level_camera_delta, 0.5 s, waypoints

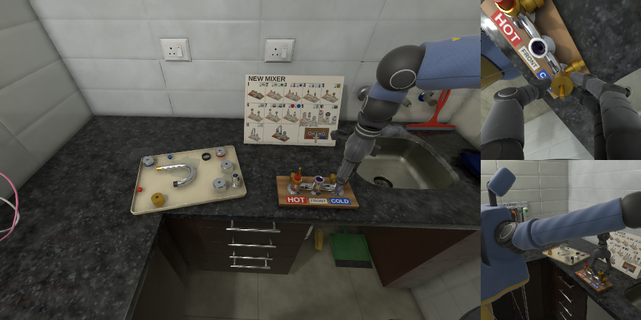R 343 522 458, 0 100 0, 62 0 78, 32, tips 0 -28 177, 15 27 178, -15 27 178. Base. Head -6 44. Camera 619, 0 70 72, 100 0 0

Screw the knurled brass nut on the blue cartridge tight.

R499500501500575500482t500517493i500488496m500488496 B500500500 E501500
